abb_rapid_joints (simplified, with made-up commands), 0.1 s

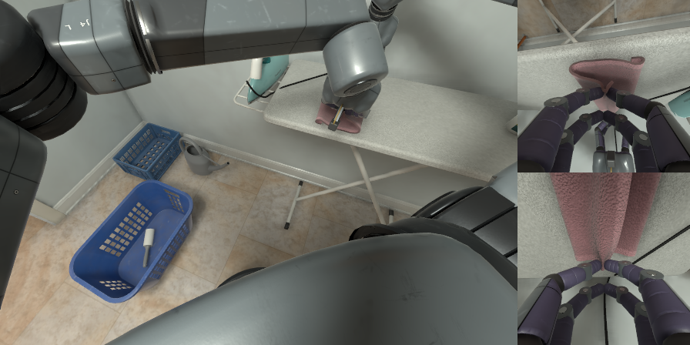R joints -7 108 5 89 -91 71 139, 616 -605 950, 29 -30 -91, 71 71 0, 2, tips 22 -12 175, 22 10 174, -22 7 174, -22 -8 174. L joints 105 -12 -92 83 -108 54 140, 453 -441 956, 41 -58 -71, 82 57 0, 2, tips 22 12 175, 22 -9 174, -22 -8 175, -22 7 175. Torso joints 502. Camera 116 -29 1312, 52 -22 -83, -40 -92 0
T_ROB_R: MoveAbsJ [-7.5,108.2,5.2,89.3,-90.6,71.0,139.4], v10, fine, tool0;
T_ROB_R: g_MoveTo 2.1;
T_ROB_R: Set_thumb [21.7,-11.5,174.9];
T_ROB_R: Set_index [22.1,9.8,174.2];
T_ROB_R: Set_middle [-22.1,7.3,173.8];
T_ROB_R: Set_ring [-22.1,-7.9,173.9];
T_ROB_L: MoveAbsJ [104.7,-11.7,-92.2,82.6,-108.2,53.7,140.4], v10, fine, tool0;
T_ROB_L: g_MoveTo 2.0;
T_ROB_L: Set_thumb [21.7,12.1,174.6];
T_ROB_L: Set_index [22.1,-9.1,173.9];
T_ROB_L: Set_middle [-22.1,-7.6,174.7];
T_ROB_L: Set_ring [-22.1,7.0,174.6];
Set_torso [501.8];

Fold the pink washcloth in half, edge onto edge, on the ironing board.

T_ROB_R: MoveAbsJ [-5.6,108.9,5.5,88.7,-89.6,73.0,138.2], v150, fine, tool0;
T_ROB_R: g_MoveTo 0.3;
T_ROB_R: Set_thumb [21.7,-5.1,172.3];
T_ROB_R: Set_index [22.1,1.6,171.1];
T_ROB_R: Set_middle [-22.1,0.7,171.2];
T_ROB_R: Set_ring [-22.1,-1.3,171.3];
T_ROB_L: MoveAbsJ [105.4,-11.3,-90.2,82.0,-106.0,54.6,137.3], v150, fine, tool0;
T_ROB_L: g_MoveTo 0.0;
T_ROB_L: Set_thumb [21.7,6.4,172.4];
T_ROB_L: Set_index [22.1,-1.0,170.6];
T_ROB_L: Set_middle [-22.1,2.4,170.6];
T_ROB_L: Set_ring [-22.1,-2.8,170.5];
